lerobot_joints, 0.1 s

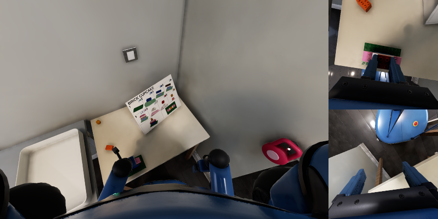R joints 4 -35 142 0 -107 -4, 216 -224 169, 0 0 -100, 0 100 0, 94. L joints -21 -35 132 -15 -83 -135, 284 197 129, 31 15 -94, 42 -91 0, 31. Torso joints 729. Base. Camera 103 -4 904, 58 -3 -82, -6 -100 0
{"right_j1.pos": 3.7, "right_j2.pos": -35.2, "right_j3.pos": 142.2, "right_j4.pos": 0.0, "right_j5.pos": -107.0, "right_j6.pos": -3.7, "right_grip.pos": 100, "left_j1.pos": -20.9, "left_j2.pos": -34.8, "left_j3.pos": 132.4, "left_j4.pos": -14.5, "left_j5.pos": -83.4, "left_j6.pos": -134.7, "left_grip.pos": 32, "t1.pos": 728.6, "forward.pos": 0.0, "left.pos": 0.0, "turn_left.pos": 0.0}

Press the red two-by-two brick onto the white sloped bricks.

{"right_j1.pos": 3.7, "right_j2.pos": -35.2, "right_j3.pos": 142.2, "right_j4.pos": 0.0, "right_j5.pos": -107.0, "right_j6.pos": -3.7, "right_grip.pos": 100, "left_j1.pos": -20.8, "left_j2.pos": -34.8, "left_j3.pos": 131.6, "left_j4.pos": -14.5, "left_j5.pos": -82.6, "left_j6.pos": -134.6, "left_grip.pos": 0, "t1.pos": 728.6, "forward.pos": 0.1, "left.pos": 0.0, "turn_left.pos": 0.0}
